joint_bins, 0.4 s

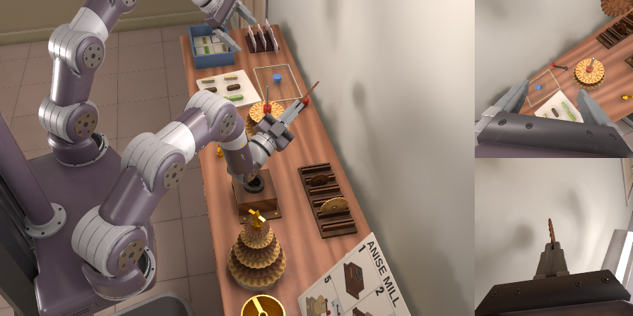R joints -28 57 21 87 7 -95 29, 612 71 246, 88 32 34, -46 75 48, 4. L joints 31 29 20 66 -135 -49 -119, 605 378 299, 58 -27 -77, -76 -52 -39, 94. Torso joints 779. Base. Camera 96 -701 1035, 27 63 -73, 90 -43 -3

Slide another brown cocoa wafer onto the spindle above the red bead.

132 133 125 119 96 131 76 19 128 128 128 128 128 128 128 255 128 128 128 128
